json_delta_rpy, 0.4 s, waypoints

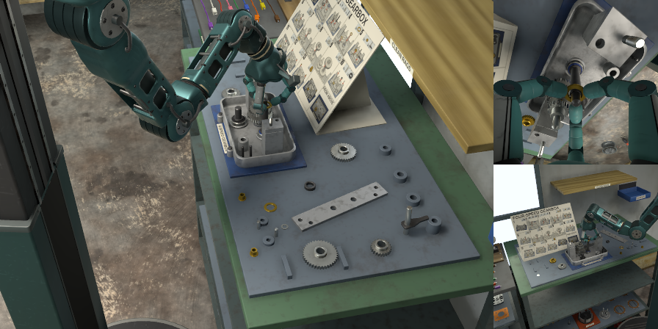R 347 370 978, -1 0 -100, -96 -28 1, 23, tips 0 -21 136, 17 10 136, -16 9 136. Base. Camera 385 -923 1941, -5 75 -66, 100 6 -1

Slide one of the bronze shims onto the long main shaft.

{"arm": {"position": {"x": 0.0, "y": 0.0, "z": -26.0}, "rotation": {"roll": 0.1, "pitch": 0.0, "yaw": 0.0}, "grip": 0.06, "thumb": {"thumb_x": 0.0, "thumb_y": 4.0, "thumb_z": -2.0}, "index": {"index_x": -6.0, "index_y": -5.0, "index_z": -4.7}, "middle": {"middle_x": 5.9, "middle_y": -5.0, "middle_z": -4.3}}, "base": {"forward": 0.1, "left": 0.0, "turn_left": 0.0}}
